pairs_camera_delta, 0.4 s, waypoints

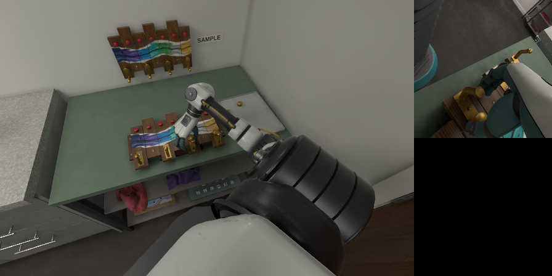R -78 20 765, 1 59 81, -71 57 -41, 52, tips 16 9 125, 24 76 126, 6 76 125, -10 40 66, -21 39 60. Base. Head -48 54. Camera 685, 0 -58 -81

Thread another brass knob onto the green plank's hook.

position x=-16 y=+4 z=-3 rotation rx=-0.2 ry=+0.0 rz=+0.0 grip=-16 thumb thumb_x=-1 thumb_y=+17 thumb_z=-1 index index_x=+0 index_y=+0 index_z=+0 middle middle_x=+0 middle_y=-1 middle_z=+0 ring ring_x=+0 ring_y=+0 ring_z=+0 little little_x=+0 little_y=+0 little_z=+0 | base forward=+0 left=+0 turn_left=+0.0
